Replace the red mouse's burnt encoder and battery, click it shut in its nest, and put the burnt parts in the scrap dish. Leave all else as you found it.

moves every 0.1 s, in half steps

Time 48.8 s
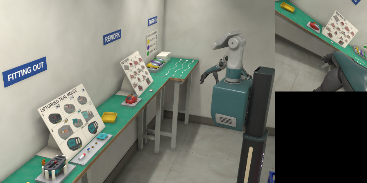C521 R626670746499600500415499552096t515488623i521606624m504606625r487607622l472604602e698682713

R499500498
hold
R497500497
R490500497499498502500
R484500497499496504500
R478502496499496504500e488510505
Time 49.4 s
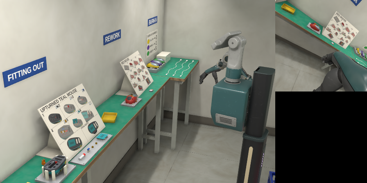C521 R624670746498600499414499551096t515488623i521606624m504606625r487607622l472604602e697682713

R475504495498494506500e484514506
R466504494498494508500e484514506
R461504492498492508500e483512508
R455504491499490510500e479512508
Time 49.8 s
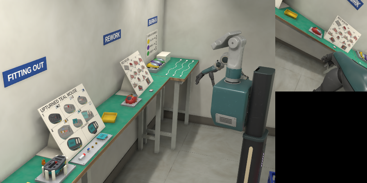C521 R617671745493600497412495547096t515488623i521606624m504606625r487607622l472604602e694684715

R449504489498490512500e476514510
R446504486497488512500e473514513
R440502484497486512500e469514514
R435500481496486513500e467514513
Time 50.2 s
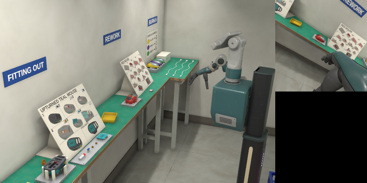C521 R605672742486599494408489539096t515488623i521606624m504606625r487607622l472604602e688686718

R430498475498486514500e464514514
R427496472498484514500e461512518
R424494467497482516500e459510517
R423492463495482515500e458510517
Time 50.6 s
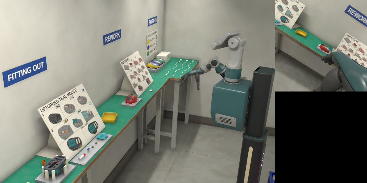C521 R589672737477597490406481528096t515488623i521606624m504606625r487607622l472604602e680687723

R421490458495482515500e455508518
R420488453497480516500e453504519
R422486447497480516500e453500519
R423484444498480514500e450496521
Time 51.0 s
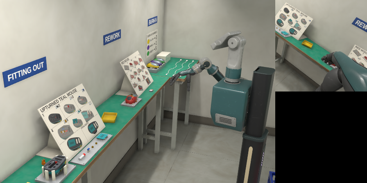C521 R572669727469594483405471515096t515488623i521606624m504606625r487607622l472604602e670687728

R424484440498478514500e450492521
R425484436498478514500e451490519
R431484431498478512500e453486519
R436484429500480513500e454480520
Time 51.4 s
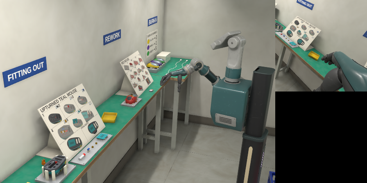C521 R557667716465591478407464502096t515488623i521606624m504606625r487607622l472604602e658683733

R440486428501480511500e456476520
R444488427502480509500e456470520
R448492428502480509500e461466520
R453496432502482507500e463462518
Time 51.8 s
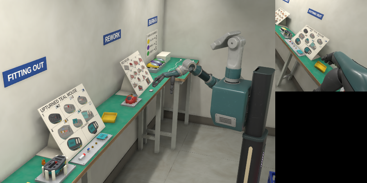C521 R543664699463589473410458486096t515488623i521606624m504606625r487607622l472604602e648677737

R461500434503482505500e466458517
R466502438503484505500e471458514
R472506441503486505500e473456513
R474510446503486503500e477450514
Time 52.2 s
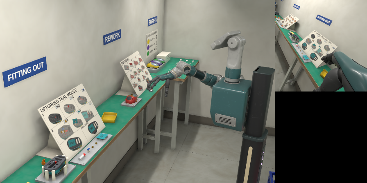C521 R536665688464588471413456476096t515488623i521606624m504606625r487607622l472604602e640668741

R478514454506488502500e480448513
R482516461506490500500e479452508
R486518469506492500500e485450508
R488520476506494500500e489450507
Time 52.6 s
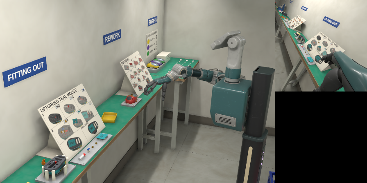C521 R532669678466590472416458466096t515488623i521606624m504606625r487607622l472604602e635657743

R491520481506494500500e492452506
R494520486506496500500e489452501
R494522492507498498500e493452502
R496522499507498498500e495454503
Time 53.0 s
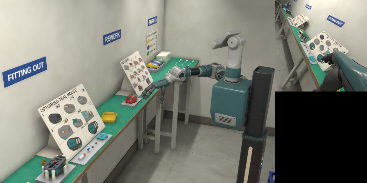C521 R530674676468591475417460461096t515488623i521606624m504606625r487607622l472604602e633646743

R499520504507498498500
R500518508506500500500
R501518511504502499500
R502516513505502497500
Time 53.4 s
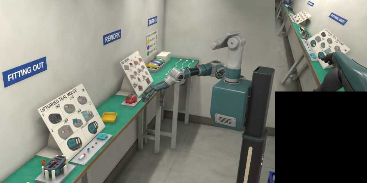C521 R530678678468592479417462460096t515488623i521606624m504606625r487607622l472604602e633644744

R502514515507502498500
R502512515
R504510516504502499500
R504508516504502499500
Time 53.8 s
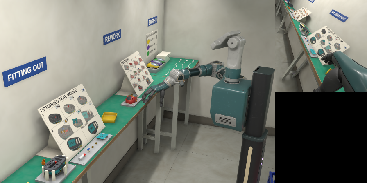C521 R530681682469594482416465459096t515488623i521606624m504606625r487607622l472604602e635644744

R502508513504502501500
R503508511502502501500
R503504509502502499500
R502502507
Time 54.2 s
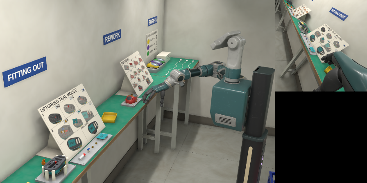C521 R531682685469594485415466460096t515488623i521606624m504606625r487607622l472604602e636644744

R501502504502502501500
hold
hold
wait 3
R502498494
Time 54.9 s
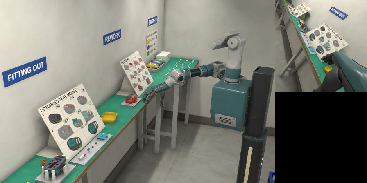C521 R531683686469594486415466460096t515488623i521606624m504606625r487607622l472604602e637645744

hold
hold
hold
R497484480500498500500
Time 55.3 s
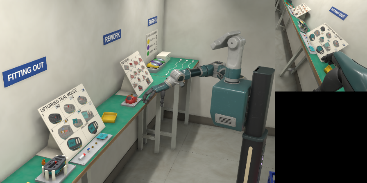C521 R531682686469594485415466460096t515488623i521606624m504606625r487607622l472604602e637645744

R493468460499494502500
R488452442499492504500
R485442431499490504500
R485436425499490504500
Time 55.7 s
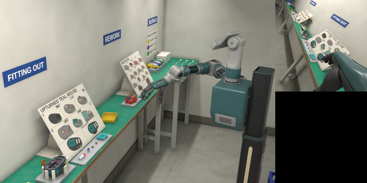C521 R528672674468593483418463455096t515488623i521606624m504606625r487607622l472604602e629642743

R484434420499488504500
R484434420497488503500e442464483
R484434420497488503500
R484434420499488504500
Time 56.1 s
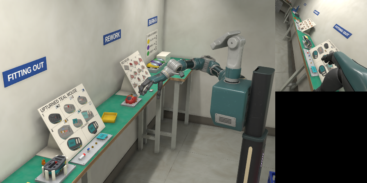C521 R524658657468592478424461449096t515488623i521606624m504606625r487607622l472604602e616634739

R484432420499490504500
R484434420497490503500
R484434420496488505500
R485434423496488505500e449462462
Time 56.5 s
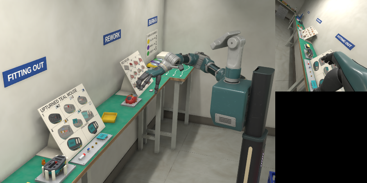C521 R521643640467591474429458443096t515488623i521606624m504606625r487607622l472604602e603627732

R485434423497488503500e452458459
R486438427497490503500
R486446435497492503500
R490458449498492501500
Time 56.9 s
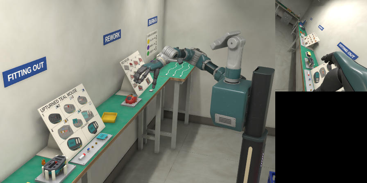C521 R517631626468590470434456439096t515488623i521606624m504606625r487607622l472604602e593619723

R493468460499494502500
R497482476
hold
R501500498
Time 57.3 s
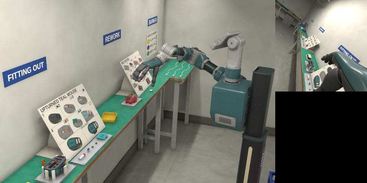C521 R517628622468589469436455438096t515488623i521606624m504606625r487607622l472604602e590617719

hold
hold
hold
B501502500
B502507502
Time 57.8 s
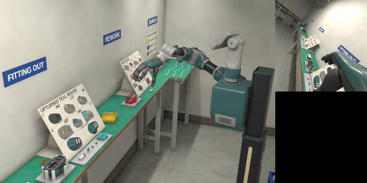C521 R516627622467589469436455438096t515488623i521606624m504606625r487607622l472604602e590617719

B505514503
B508522505
B510530506
B512537508
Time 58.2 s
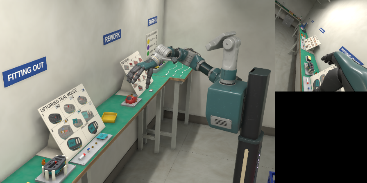C521 R508628613468589469437455437096t515488623i521606624m504606625r487607622l472604602e581617712

B514543510
B517548511
B518553512
B519558513
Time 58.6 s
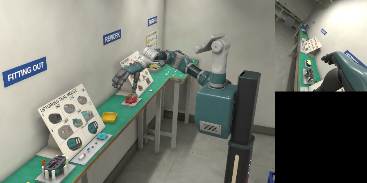C521 R491628594469589467439455435096t515488623i521606624m504606625r487607622l472604602e562617697

B520562514
B522564514
B523566515
B523568515
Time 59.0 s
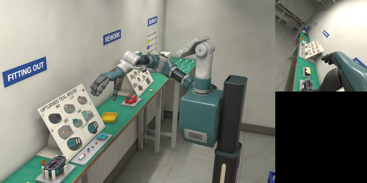C521 R469628569470589466442455432096t515488623i521606624m504606625r487607622l472604602e536617675

B523569515
B522568515
B522567515
B521564514
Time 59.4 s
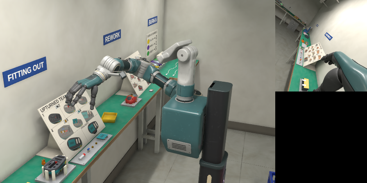C521 R448628541472589465445455430096t515488623i521606624m504606625r487607622l472604602e510617651

B521561513
B519558513
B518554512
B516548511
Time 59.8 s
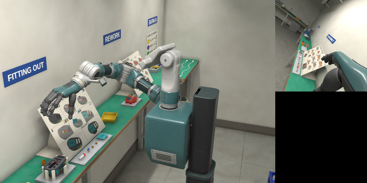C521 R431628517473589464447455428096t515488623i521606624m504606625r487607622l472604602e489617629

B514542509
B512536508
B510529506
B508521505
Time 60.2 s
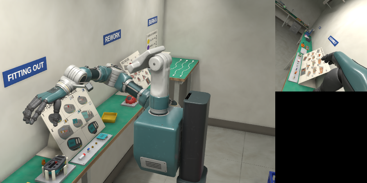C521 R422628503474589464449455426096t515488623i521606624m504606625r487607622l472604602e476617614

B505514503
B503507502
hold
hold
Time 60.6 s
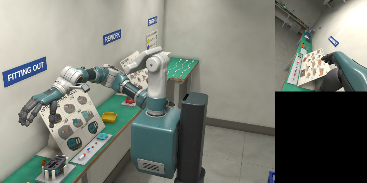C521 R420628500474589463449455426096t515488623i521606624m504606625r487607622l472604602e472617610

hold
hold
hold
hold
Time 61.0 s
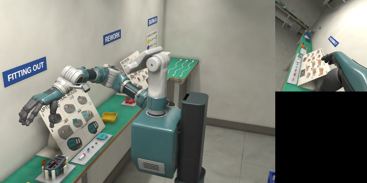C521 R420628501474589463449455426096t515488623i521606624m504606625r487607622l472604602e472617611

Ri499500500m500490500r500497501
Ri497500500m500466493r500476499l501488505
Ri495500500m501446471r501442481l505457504
Ri495500500m502452457r502441455l507438480
